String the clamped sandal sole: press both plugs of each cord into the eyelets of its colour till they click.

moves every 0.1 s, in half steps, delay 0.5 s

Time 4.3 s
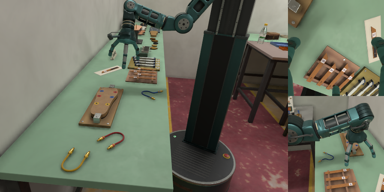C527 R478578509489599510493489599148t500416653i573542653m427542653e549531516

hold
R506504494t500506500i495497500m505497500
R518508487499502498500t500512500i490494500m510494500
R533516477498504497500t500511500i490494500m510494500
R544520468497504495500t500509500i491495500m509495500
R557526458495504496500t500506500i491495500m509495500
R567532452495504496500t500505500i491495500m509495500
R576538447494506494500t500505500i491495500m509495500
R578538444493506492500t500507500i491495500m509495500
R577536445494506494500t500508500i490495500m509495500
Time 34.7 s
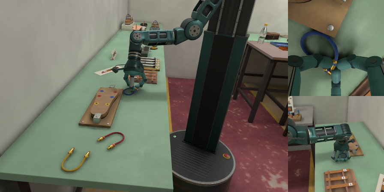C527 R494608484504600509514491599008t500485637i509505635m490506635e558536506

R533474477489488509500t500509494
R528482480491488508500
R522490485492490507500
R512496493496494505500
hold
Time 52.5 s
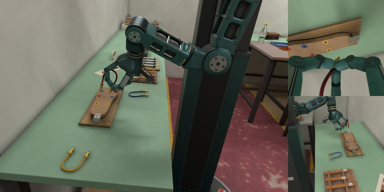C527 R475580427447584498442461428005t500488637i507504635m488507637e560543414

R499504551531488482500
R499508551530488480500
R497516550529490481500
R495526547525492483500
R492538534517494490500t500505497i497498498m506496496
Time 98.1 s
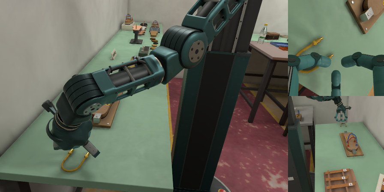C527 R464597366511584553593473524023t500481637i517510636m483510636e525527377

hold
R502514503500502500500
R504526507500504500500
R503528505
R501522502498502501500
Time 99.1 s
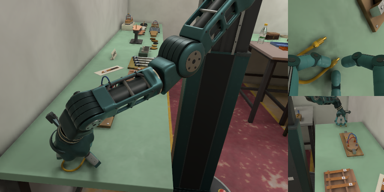C527 R464606367512584553594473522023t500481637i517510636m483510636e524531377

hold
Rt500505500i496498500m504498500
Rt500504500i496498500m504497500
Rt500504500i496498500m504498500
Rt500499499i496498500m500500499
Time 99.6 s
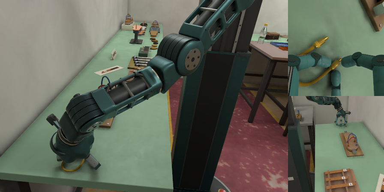C527 R464607366512585552594473522020t500483637i516510636m484509636e524530376

Ri496498500m500500499
Ri496498500
Rt500501499i499500499m502499499
Rt500504498i497498497m504497497
Ri497498497m505497497
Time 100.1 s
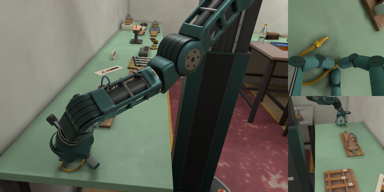C527 R464607366512585552594473522010t500488638i511506636m487507638e524530376

hold
hold
R503492501t500505497i498499499m506496496
R503482501
R500474500
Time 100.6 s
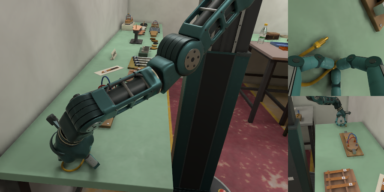C527 R464607367512585552594473522008t500487636i508505635m487508637e524530376

R500472500t500503498i501501501m504498497
R501480502m505497497
Rt500504498
hold
Ri499500500
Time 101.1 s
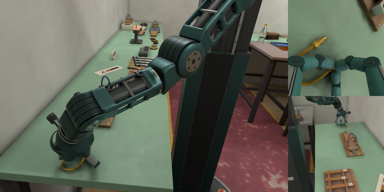C527 R464606367512585552594473522006t500487636i505503633m487508637e525532377

Rt500502498i501501501m504498498
Ri499499501
Ri498499500
Ri498499500
Rt500503498i498499500
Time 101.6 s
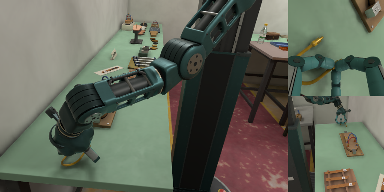C527 R464602367512584552594473521006t500488637i506503634m487508637e526533378

Ri498499500
hold
Ri498499500
hold
hold
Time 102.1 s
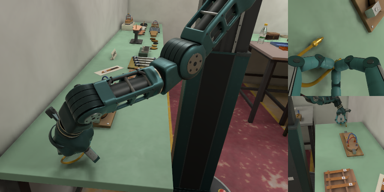C527 R464602367512584552594473521005t500487637i505503634m487507637e526533378

hold
Rt500501500i500500501m501500500
R500496500t500503499i498499499m504498498
R500494500t500504497i497498497m505497496
Ri496498497
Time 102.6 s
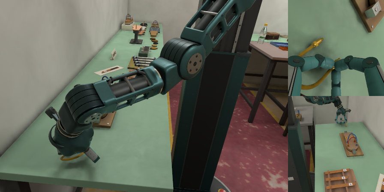C527 R464602367512584552594473521005t500487637i505503636m487507637e526533378

hold
hold
Ri499500501
Ri498499500
hold
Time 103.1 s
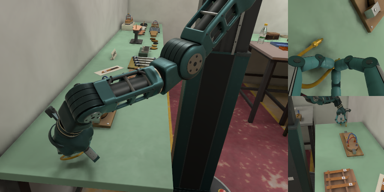C527 R464601367512584552594473522005t500487637i504502635m487508637e526534378

Ri498499500
hold
hold
hold
hold
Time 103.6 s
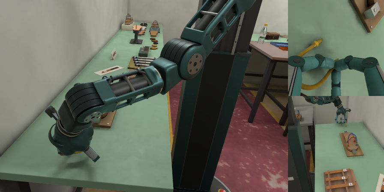C527 R464601367512584552594473521005t500488637i505503636m487507637e526534378

hold
R502496499t500502499i497498498m501499499
R502494499t500504498i494497496m504498498
Rt500504497i494497495m505497497
hold
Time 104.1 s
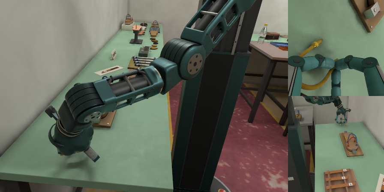C527 R464601367512584552594473521005t500488637i505503638m487507637e526534378

hold
R500484500t500505497i494496495
R499468503m506497496
R501460513498508504500
R503460526493516508500
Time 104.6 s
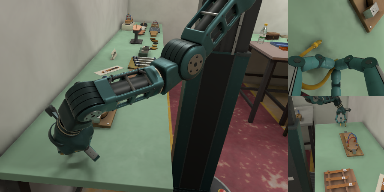C527 R464600366512584552594473522005t500488637i505503638m487507637e526534378

R506462538491524512500
R506468547489528513500
R506474552488530516500
R506476552487530517500i493496494
R507478553485528518500t500506496i492496494m507496495
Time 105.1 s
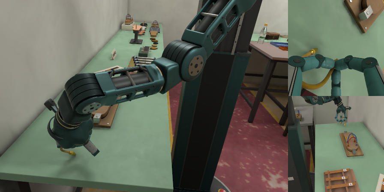C527 R464595367512585551595474520005t500488637i505503637m487507637e528535379

R507482553485528518500t500505497i494496495m506497496
R508484555485530518500
R507484556485530518500
R508484558485528518500
R508486558487528517500
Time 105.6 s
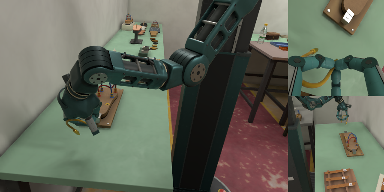C527 R466587379511592538599489498005t500488637i505503637m487507637e533543389

R509488560487530517500
R511488563484530516500
R512490565484530516500
R512492565486530515500
R510494566486530515500
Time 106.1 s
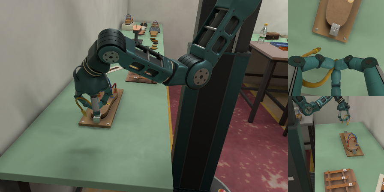C527 R468582395502598521595504470005t500488637i505503637m487507637e541550401

R511496567486530515500
R511500567486530515500
R510506566487530517500
R507516565488528516500
R503528558489526513500
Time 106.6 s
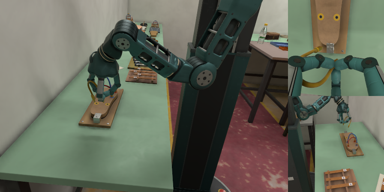C527 R470580411491599507582511444005t500488637i505503637m487507637e549554409

R495544535493518508500
R489552513498508504500
R489546501
R494534501
R497518499
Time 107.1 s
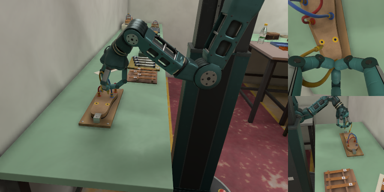C527 R472581427479598499564513424005t500488637i505503637m487507637e555556413

hold
hold
hold
R500502500503496501500
R501504502505492501500
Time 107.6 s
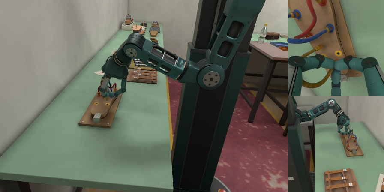C527 R470592431475597497557512419005t500488637i505503637m487507637e558556414

R503504501506486503500
R503504501508484502500
R501506502511482503500
R501506502511480503500
R503506501511480503500
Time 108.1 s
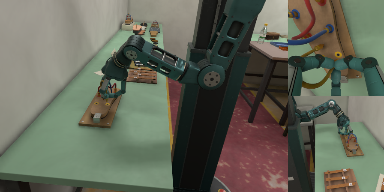C527 R470593431475597498559514420005t500488637i505503637m487507637e559557414

R500502500508484502500
R500502500505488501500
R500504500505492501500
R502506499
R500508500
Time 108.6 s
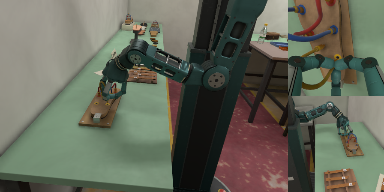C527 R470594432473596502569521430005t500488637i505503637m487507637e562557414

R500508500
R501508502
hold
hold
R500504500t500506496i493496494m508496495
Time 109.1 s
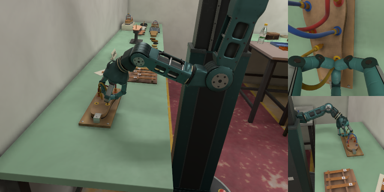C527 R470595432471596505575526439005t500488637i505503637m487507637e565557414

Rt500507495i492495493
Ri491495493m509495494
R500504500m510494493
R500506500t500508494i491495492
R500508500
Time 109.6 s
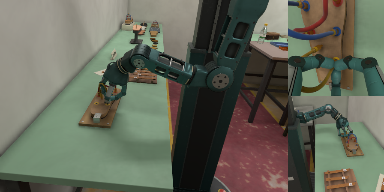C527 R470597432471596504575526439005t500488637i504502637m487508637e565558414

R500510500
R503510501i491495493
R503512501
R503510501
R501508502
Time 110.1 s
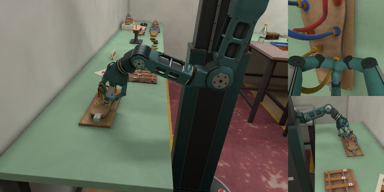C527 R470597432471596504575526439005t500488637i504502636m487508637e565558414

Rt500505497i496498497m504498497
Rt500502501i503501502m501500502
Rt500504501m503498502
Rt500505500m503498501
Rt500507499m505497500
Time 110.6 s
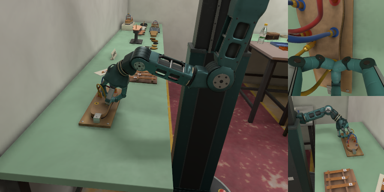C527 R471599432471596504575526439000t500489636i501501635m490506635e566558414

Rm505497499
Rt500504497i496498497m504498497
R500500500t500507494i492496494m508496494
Rt500509492i489494491m511494491
hold
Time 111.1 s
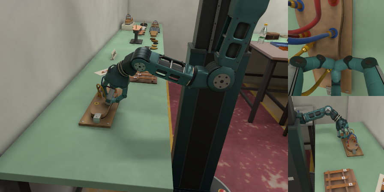C527 R471599432471596504575526439000t500490638i505503637m491505637e566558414

hold
hold
Rt500508495i491495493m509495493
Rt500503496i496498495m504498495
Rt500495498i505503498m497502498
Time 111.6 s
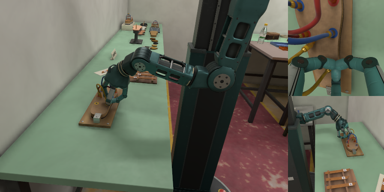C527 R471599432471596504575526439000t500492638i505503637m493504637e566558414

Rt500491500i509505500m493504500
Rt500492500
Rm495503501
hold
Ri501501500
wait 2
R497500499499502498500
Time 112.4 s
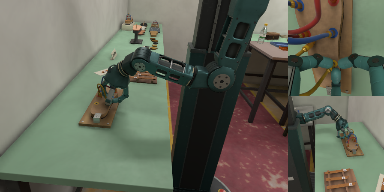C527 R471599432471596504575526439015t500484636i513508636m487508637e566558414

R494496497500508496500
R491490496500512491500
R488486495498512488500
R489488497496510489500
R494494497499506494500
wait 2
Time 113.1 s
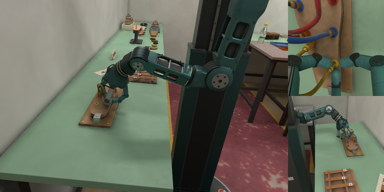C527 R471599432473596505573524436017t500483636i514508637m486508636e565557414

R498498501t500501500i499499500m501499500
R496498500t500505500i496497500m504497500
hold
R498500501t500505500i496497500m504497500
Rt500504500i495497500m502499500
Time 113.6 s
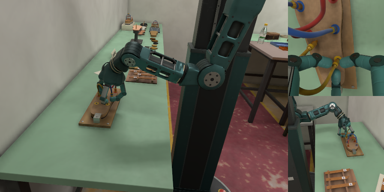C527 R469597431480598505571518432017t500483636i514508637m486508636e558556414

Rt500504500m500500499
Rt500505500i500500499m500500499
Rt500501499i497498498m503498498
Rt500502498i494497496m507496497
Rt500502497i493496496m507496496
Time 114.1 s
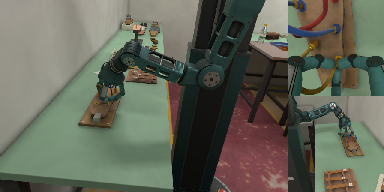C527 R468597431480598505571518432007t500489636i510506637m489506637e557556414

Rt500504497i493496495m508496495
Ri492495495m508495495
Ri493496495
Ri492496495
Ri492495494
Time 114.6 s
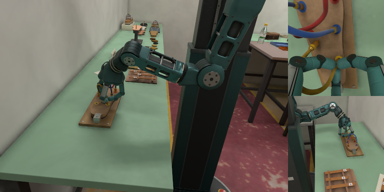C527 R468597431480598505571518432006t500490637i509505637m489506637e557556414

Rt500505496m509495494
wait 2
Rt500507494i488493490m513493491
R500502500t500508494i487492490m514492490
R500504500i486492489
R503506501t500509493m515491489
Ri485491488
R501508502i484491487m516491488
R500510500t500510492m517490487
R500512500i483490486
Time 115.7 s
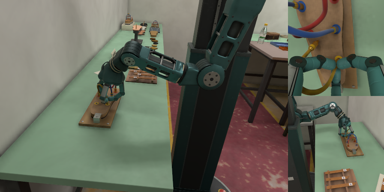C527 R469597431480598505571518432005t500491636i509505637m489506637e557556414

R500516500t500511491i483490485m518490486
R501518502i482490485m518489485
R500520500t500512490i482489484
R500520500m519489484
R500522500t500513490i481489483m520488484
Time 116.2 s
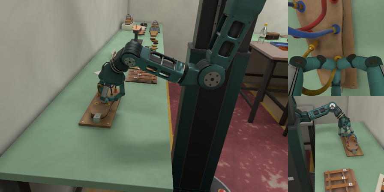C527 R469597431479598505570519432005t500491636i509505637m489506637e558556414

R500526500m521488483
R500530500t500514489i480488482m521488482
R500532500
R499536498i479488480m522487481
Rt500515488i478487480
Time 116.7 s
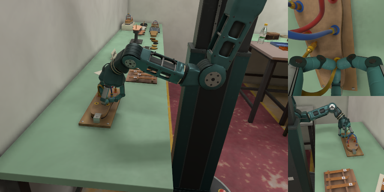C527 R469598431479598505570519432005t500491636i509505636m489507636e558556414

R494504501500500500500m523487480
hold
Rt500516487i477487478m524486479
Rt500517486i476486477m525486477
R494506501500500500500
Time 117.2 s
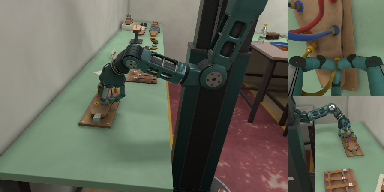C527 R469599431478597506570520432006t500491635i509505635m489507635e558556414

Rt500517485i475486476m525485476
R496502500i475485475m526485475
Rt500518484i474485474m526485474
hold
hold
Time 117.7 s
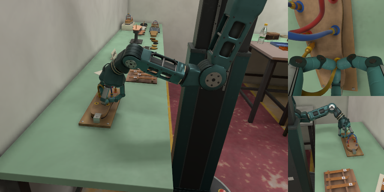C527 R469598431478597505570520432005t500491636i509505636m489507636e559557414

R498500501500500500500
hold
hold
hold
hold
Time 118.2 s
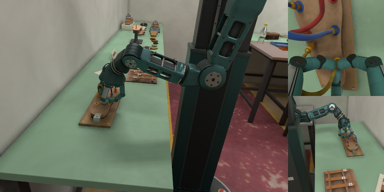C527 R469598431478597505570519432005t500491636i509505636m489506637e559557414

R500500500500500500500
hold
hold
hold
R498502501t500517484i475486474m525485475
R494504501t500508491i485492485m516491485
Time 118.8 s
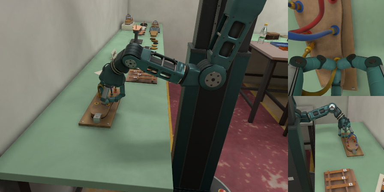C527 R469598431479598505570519432005t500491636i509505637m489506637e559557414

R493504500501500502500t500494499i501501496m500500496
R493504500t500487501i510506500m492504500
Rt500486502i511507501m491505501
Ri511506502m491505502
Rt500497500i504502501m496502501
hold
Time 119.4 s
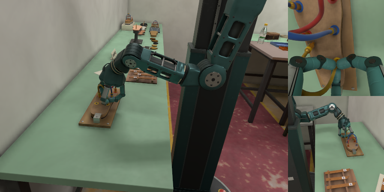C527 R469598431479598505570519432005t500491636i509505636m489506636e558556414

Rt500501500
hold
R500498500500502500500
R500492500500510500500
R500488500500518500500
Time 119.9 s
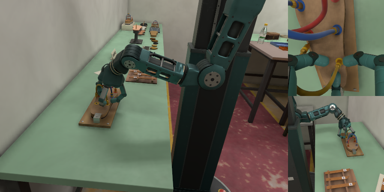C527 R468599431478597506570520432030t500477637i520512637m480511636e558556414

R502486499500522500500
R502484496500526500500
R503482494500532500500
R505480493500536500500
R505478493499534498500
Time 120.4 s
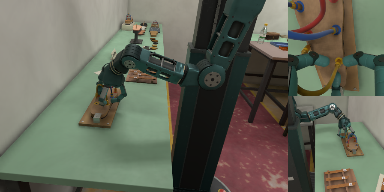C527 R468598431478597506568520430029t500478637i520511637m480511636e558556414

R506472494501526497500
R503460498
R498452504499498498500
R486456515499482494500
R472466528497472490500
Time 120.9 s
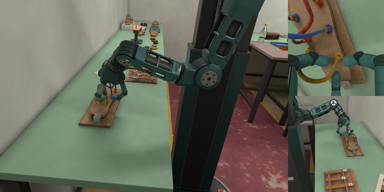C527 R469593430480597512545520413029t500478637i520511637m480511636e552555412

R464482537497470490500
R463494540498470492500
R465502536498472492500
R471504530499476494500
R477504525500480496500
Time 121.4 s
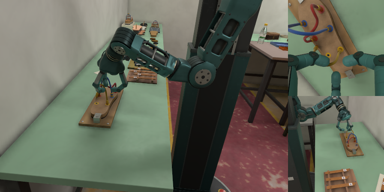C527 R469584431483598512543519411029t500478637i520511637m480511636e547554412

R483504519498486497500
hold
R498500504500498500500
hold
R501500497
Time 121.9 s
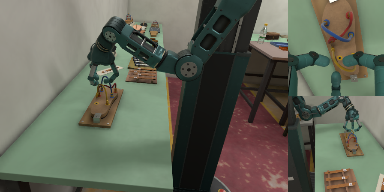C527 R459582441489599506566512426029t500478637i520511637m480511636e538550418

R501506497499502503500
R501518497498504508500
R501530497498506513500
R500538496497510515500
R499542494496510516500
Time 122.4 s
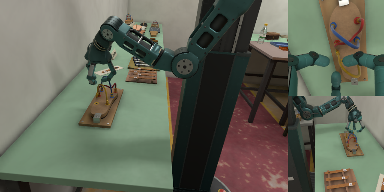C527 R457582443490599505570510430029t500478637i520511637m480511636e537549419

R501544495497510518500
R500540496497510518500
R500534496497508515500
R500526496497506511500
R501514497
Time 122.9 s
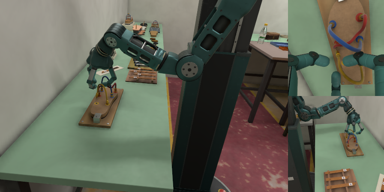C527 R457588442483598504566515426029t500478637i520511637m480511636e542551418

R500504500
hold
hold
R501490506t500504500i496498500m504498500
R501484511t500505500i495497500
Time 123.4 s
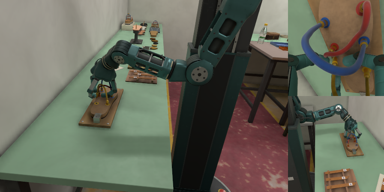C527 R457597440470595503557521421029t500478637i520511637m480511636e549554416

R500486509m504497500
Rt500504500i495497500m504497500
Rt500504500i495497500m504497500
Rt500504500i495497500m504497500
Rt500504500i495497500m505497500
Rt500504500i495497500m505497500
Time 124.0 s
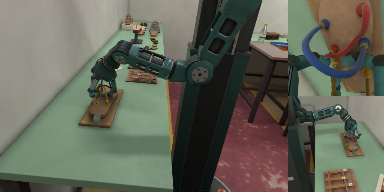C527 R457596442469595503557521421021t500482637i516509637m483510637e549554417

Rt500505500i495497500m505497500
Rt500505499i500500499m505497499
Rt500501499i497498498m503499498
Rt500504497i494496495m506497495
Ri493496496
